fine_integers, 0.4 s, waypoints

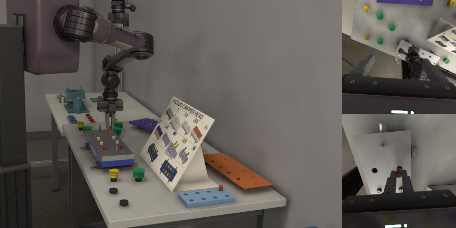R 389 89 111, 0 0 -100, 95 -33 0, 12. L 487 184 494, 0 0 -100, 0 -100 0, 110. Base. Camera -649 -1555 640, 63 74 -23, 77 -64 4
38912,8920,11127,25562,18233,-23,1248,48715,18369,49381,31413,1,-28,11000,0,0,0

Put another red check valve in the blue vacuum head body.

39016,8799,10608,25554,18239,-38,767,48717,18426,49365,31420,4,-44,11000,-1,6,0
